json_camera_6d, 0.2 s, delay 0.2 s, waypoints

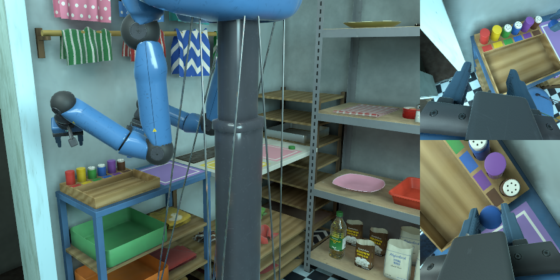R -349 56 1738, -31 94 12, -34 -23 91, 36. L -490 5 1394, -20 52 83, 95 -9 28, 60. Base. Camera 1323, -1 -97 -24
{"right": {"position": [-0.349, 0.056, 1.738], "rotation": [-0.886, -0.245, -0.393, -0.342, -0.227, 0.912], "gripper": 0.036}, "left": {"position": [-0.490, 0.005, 1.394], "rotation": [-0.220, -0.848, 0.482, 0.955, -0.086, 0.285], "gripper": 0.060}, "base": [0.000, 0.000, 0.000]}

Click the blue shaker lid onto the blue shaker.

{"right": {"position": [-0.421, 0.064, 1.695], "rotation": [-0.851, -0.227, -0.473, -0.429, -0.217, 0.877], "gripper": 0.026}, "left": {"position": [-0.490, 0.005, 1.394], "rotation": [-0.220, -0.848, 0.482, 0.955, -0.087, 0.284], "gripper": 0.061}, "base": [0.000, 0.000, 0.000]}
